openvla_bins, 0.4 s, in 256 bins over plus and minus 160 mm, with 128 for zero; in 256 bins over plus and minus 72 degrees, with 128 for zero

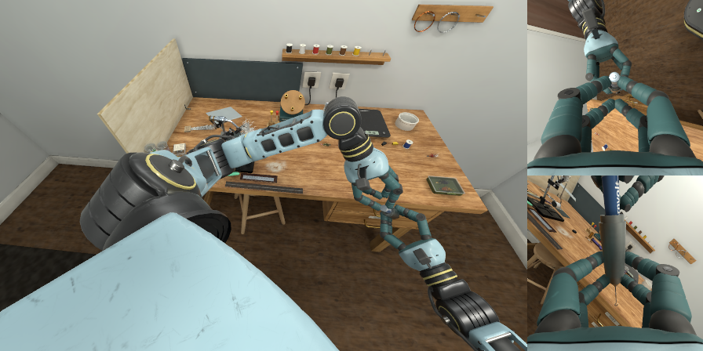R 336 100 528, -27 -77 58, 72 -56 -41, 19, tips 19 -19 131, 19 17 129, -19 14 130, -19 -14 130. L 273 54 472, 56 75 35, -75 27 60, 6, tips 18 10 131, 19 -12 131, -19 -6 130, -19 5 130. Camera 659, 0 -62 -79

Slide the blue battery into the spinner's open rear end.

128 128 128 128 128 128 10 128 128 128 128 128 128 128 128 128 128 128 128 132 130 134 128 128 128 0 128 128 128 128 128 128 128 128 128 128 128 128
